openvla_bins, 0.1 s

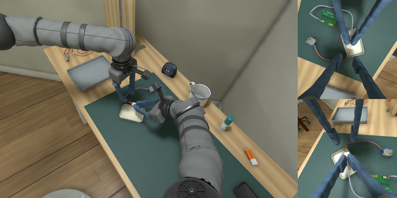R -42 30 772, -66 -3 75, 59 -65 49, 2. L -87 -18 767, 0 61 79, -62 62 -48, 30. Camera 1496, 7 -58 -81

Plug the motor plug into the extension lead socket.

128 131 132 122 132 117 0 123 120 123 128 128 128 62
